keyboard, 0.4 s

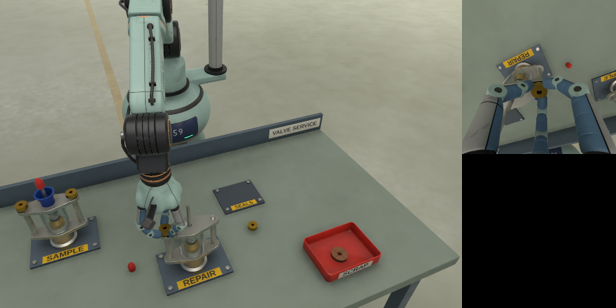R -146 601 510, 0 100 -1, -84 1 54, 21, tips 0 -18 145, 18 5 145, -13 14 145. Base. Camera 1566, 0 61 79, 100 0 0

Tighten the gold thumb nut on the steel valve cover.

> a2 r1 q1 x12 thumb 0 -21 11 index 29 3 15 middle -20 25 17
